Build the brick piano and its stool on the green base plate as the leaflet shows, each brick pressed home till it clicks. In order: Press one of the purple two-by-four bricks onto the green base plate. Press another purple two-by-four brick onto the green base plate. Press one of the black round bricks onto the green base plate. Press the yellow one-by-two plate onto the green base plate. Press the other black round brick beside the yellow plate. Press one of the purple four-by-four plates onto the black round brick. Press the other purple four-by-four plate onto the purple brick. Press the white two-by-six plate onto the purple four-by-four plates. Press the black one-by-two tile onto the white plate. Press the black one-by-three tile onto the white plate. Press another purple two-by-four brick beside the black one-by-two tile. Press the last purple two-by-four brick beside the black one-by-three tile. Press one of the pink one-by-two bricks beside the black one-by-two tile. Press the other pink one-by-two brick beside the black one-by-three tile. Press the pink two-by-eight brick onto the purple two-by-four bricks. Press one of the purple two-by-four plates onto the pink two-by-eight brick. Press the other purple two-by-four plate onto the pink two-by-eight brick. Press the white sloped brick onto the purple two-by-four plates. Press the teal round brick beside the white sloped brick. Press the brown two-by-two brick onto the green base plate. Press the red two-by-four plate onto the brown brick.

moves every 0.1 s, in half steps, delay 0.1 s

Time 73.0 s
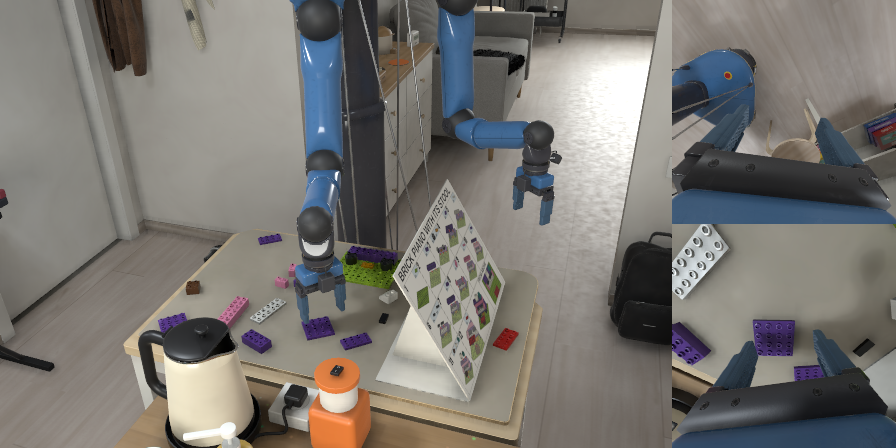C530 R473724539500600501592500539078e477670620 L614720635500600500546500411094e575676703

R489500484498522499500
hold
hold
hold
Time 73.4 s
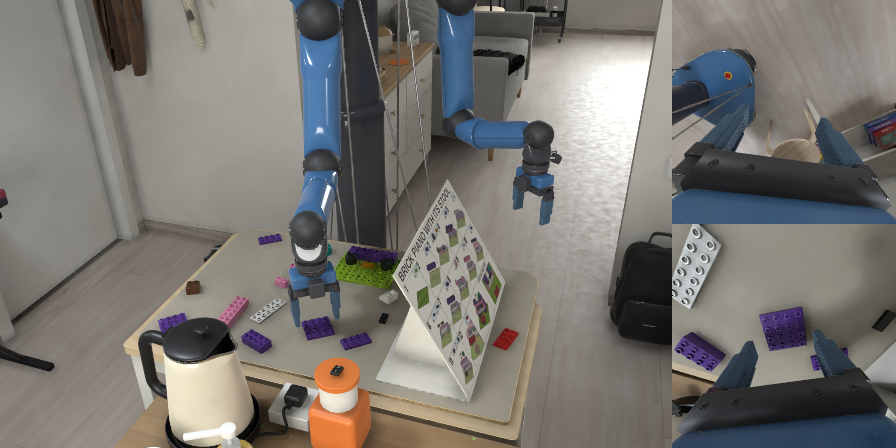C530 R471725536501600500597499525078e476668616 L614720635500600500546500411094e575676703

hold
R502504501
R502510504
R502518504
R501524503
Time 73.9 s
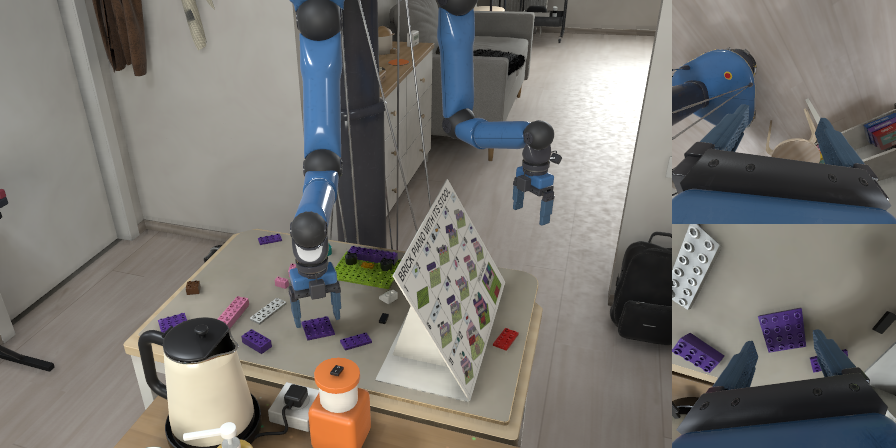C530 R471726536501600500597499525078e476668616 L614720635500600500546500411094e575676703

R500526500
R500524500
R500518500
R500510500
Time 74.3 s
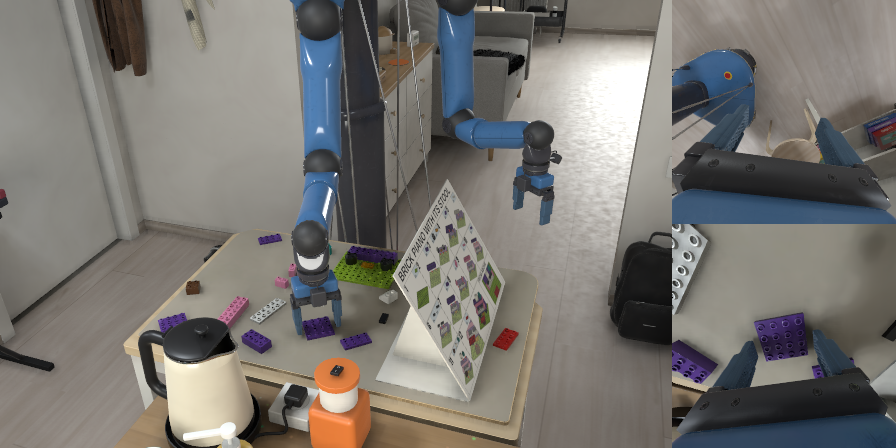C530 R471731537501600500597499525078e476668616 L614720635500600500546500411094e575676703

hold
hold
R500498500499498502460
R500500500500498500460
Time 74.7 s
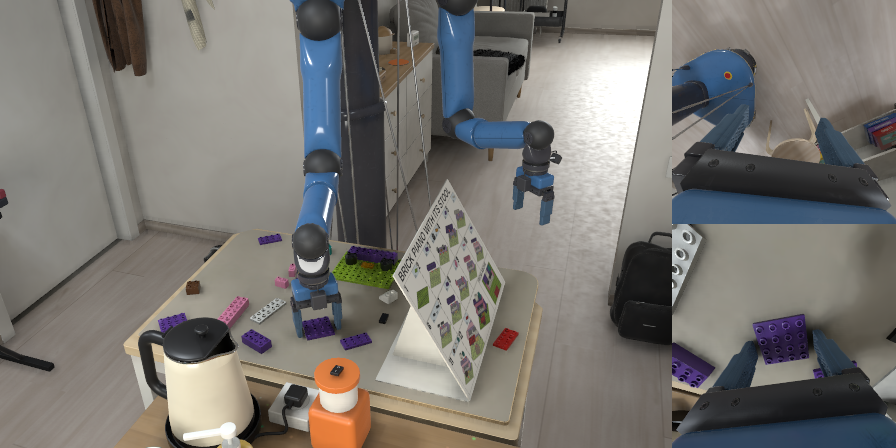C530 R471732537500600500597500526078e476668616 L614720635500600500546500411094e575676703

R500500500500500500460
hold
R500500500500500500460
R500500500500500500490
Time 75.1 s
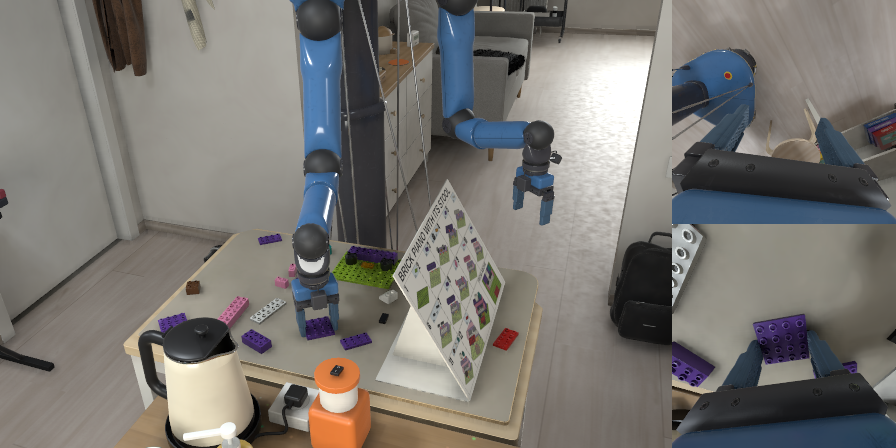C530 R471733537500600500597500526063e476668616 L614720635500600500546500411094e575676703

R499500502500500500490
R500500500500500500490
R500500500
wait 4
R502478504500498500500
R505458510500496500500
R515460525500490500500
